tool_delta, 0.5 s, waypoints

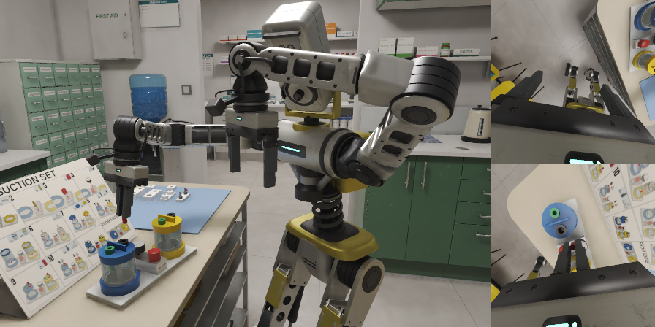R -309 334 821, -11 98 -15, -84 -1 54, 10. L 8 188 651, 0 100 0, -53 0 84, 110. Base. Camera 520, 0 25 97, 100 1 0

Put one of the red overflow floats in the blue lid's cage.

R527474524501502491490 L500500500500500500500 B500500500
